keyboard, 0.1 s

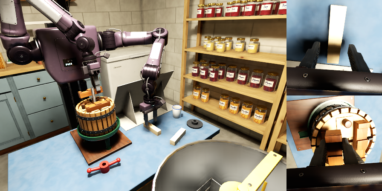R -242 299 766, 12 98 -17, 58 -21 -79, 27. L 17 527 808, 1 100 0, -78 0 -63, 52. Base. Camera 584, -2 41 91, 100 5 0

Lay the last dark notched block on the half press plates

R> d1 f7 x27 L> a2 f9 w2
